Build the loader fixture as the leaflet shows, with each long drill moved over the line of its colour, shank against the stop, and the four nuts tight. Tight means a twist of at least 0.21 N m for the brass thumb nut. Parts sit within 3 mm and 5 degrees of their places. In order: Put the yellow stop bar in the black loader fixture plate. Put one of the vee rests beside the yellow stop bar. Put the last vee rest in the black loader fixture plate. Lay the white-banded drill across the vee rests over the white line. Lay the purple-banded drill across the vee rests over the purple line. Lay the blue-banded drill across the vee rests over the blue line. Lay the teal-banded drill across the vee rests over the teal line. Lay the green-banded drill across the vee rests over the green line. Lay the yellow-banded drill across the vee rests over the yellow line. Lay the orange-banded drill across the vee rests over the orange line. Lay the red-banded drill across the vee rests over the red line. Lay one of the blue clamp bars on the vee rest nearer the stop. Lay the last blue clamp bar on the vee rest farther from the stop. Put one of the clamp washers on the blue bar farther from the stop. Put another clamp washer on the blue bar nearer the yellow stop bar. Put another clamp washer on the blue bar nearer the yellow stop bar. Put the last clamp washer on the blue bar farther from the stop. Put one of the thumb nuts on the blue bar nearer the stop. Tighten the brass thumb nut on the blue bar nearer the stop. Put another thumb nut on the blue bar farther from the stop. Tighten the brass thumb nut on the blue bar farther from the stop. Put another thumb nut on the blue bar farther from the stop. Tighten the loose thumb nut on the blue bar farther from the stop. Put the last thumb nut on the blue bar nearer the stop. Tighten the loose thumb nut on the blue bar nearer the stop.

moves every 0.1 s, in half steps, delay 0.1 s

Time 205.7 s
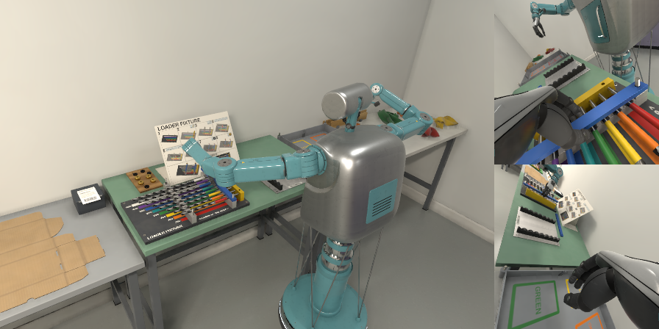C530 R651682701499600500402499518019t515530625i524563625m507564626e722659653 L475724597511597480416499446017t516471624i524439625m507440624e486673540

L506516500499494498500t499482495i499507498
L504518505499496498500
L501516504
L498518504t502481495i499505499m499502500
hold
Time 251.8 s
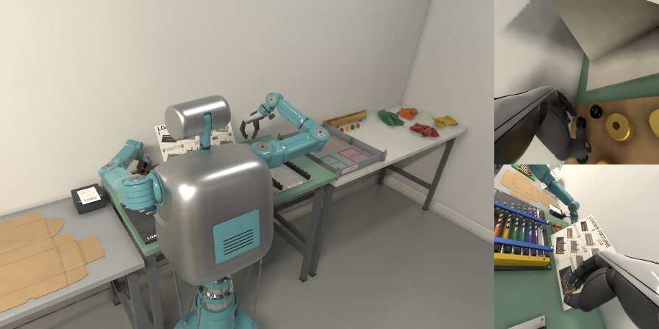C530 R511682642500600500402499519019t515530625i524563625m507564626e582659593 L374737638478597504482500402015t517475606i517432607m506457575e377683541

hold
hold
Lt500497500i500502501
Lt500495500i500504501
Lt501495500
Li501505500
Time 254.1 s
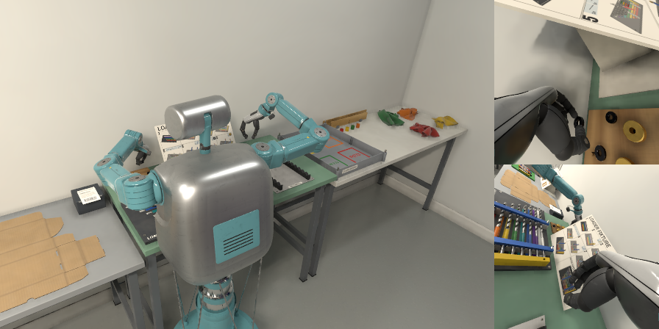C530 R511682642499600500402499519019t515530625i524563625m507564626e582659593 L375722637478597504482500402008t517470607i518437608m506456565e372676540

L560476416
L566496408499504498500
L569502409
L569502409497504500500e473508460
L569502409497504500500e478506466
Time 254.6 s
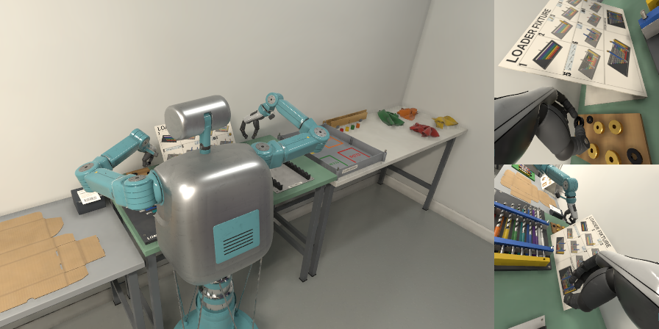C530 R511682642499600500402499519019t515530625i524563625m507564626e582659593 L390714616478597506479501402008t518470607i518437608m506456565e361677527

L568502410499504498500e484506472
L568502410499504498500
L564502421497508500500
L557502440497512500500
L543504476499518498500
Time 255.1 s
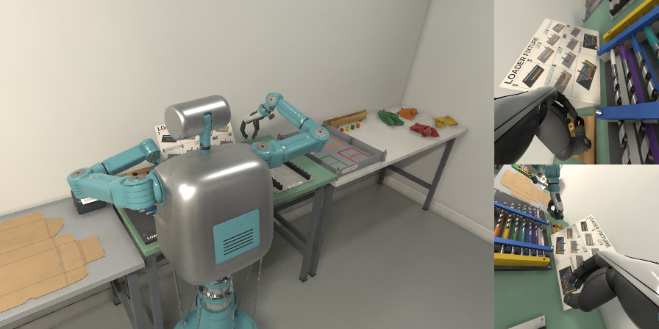C530 R511682642499600500402499519019t515530625i524563625m507564626e582659593 L407714593478597507475501403008t518470607i518437608m506456565e357679520

L527504519499526498500
L511510538499526498500
L505516527500516500500
L501518510500506500500
hold
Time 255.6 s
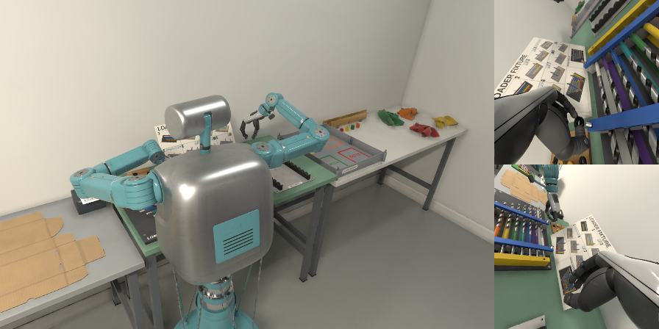C530 R511682642500600500402499519019t515530625i524563625m507564626e582659593 L414717595479597510458500409008t518470607i518437608m506456565e358681522

hold
hold
L500508500
L498514501
L498518501
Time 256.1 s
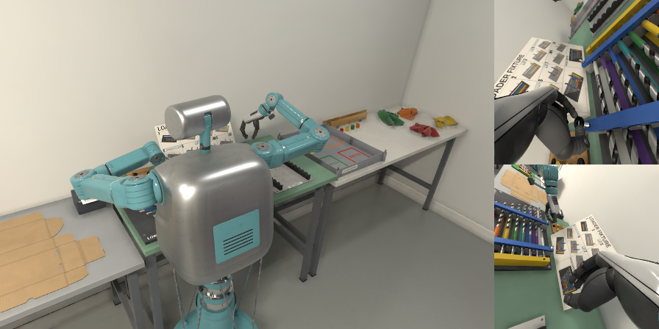C530 R511682642499600500402499519019t515530625i524563625m507564626e582659593 L414719596480597510458500409008t518470607i518437608m506456565e358681522

L500520500
L500522500
L500522500
L500516500
hold
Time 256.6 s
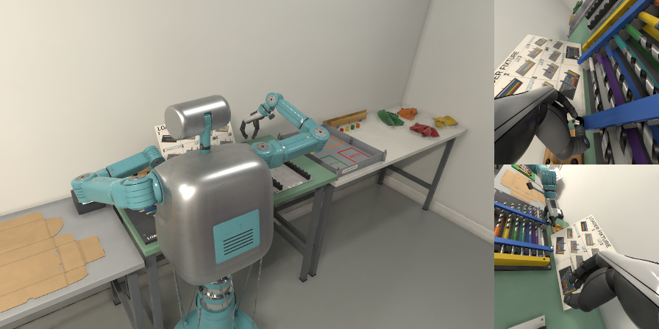C530 R511682642499600500402499519019t515530625i524563625m507564626e582659593 L414724596480597510458500409008t518470607i518437608m506456565e359684521

hold
Lt501498499i500503499m500499500
Lt500499500i500501500
Lt500501500i500499500m500501500
Lt500502500m500501500
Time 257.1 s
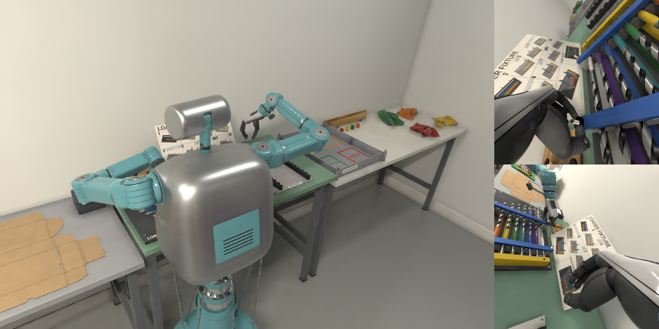C530 R511682642499600500402499519019t515530625i524563625m507564626e582659593 L414724596480597510458500409009t518470607i518437608m506456565e359685521

Lt500503500i500498499
Lt500503500i500497500
Lt499503500i499495500m500500501
Lm500500505
Lm500500506
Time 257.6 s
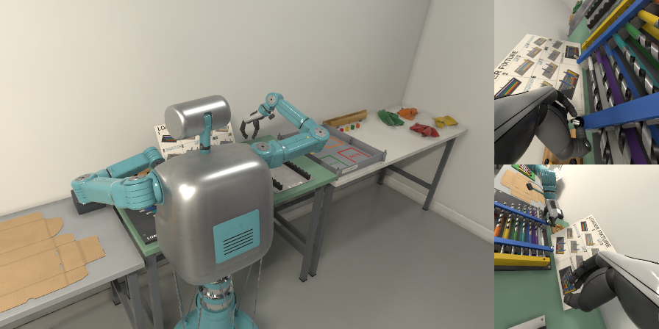C530 R511682642499600500402499519019t515530625i524563625m507564626e582659593 L414724596480597510458500409014t517474606i518433608m506457565e359685521

Lm500500506
Lm500500505
hold
L500496500
L500480500m500499501
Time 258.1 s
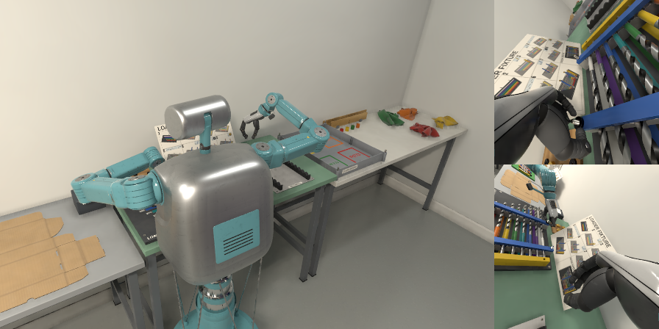C530 R511682642499600500402499519019t515530625i524563625m507564626e582659593 L414724596480597510458500409016t517475606i517431608m506457573e359685521

L497460503
L482440513499498498500e492460509
L464432529498494494500e491456508
L442442543496490493500e491462505
L427462553495488491500e494474502
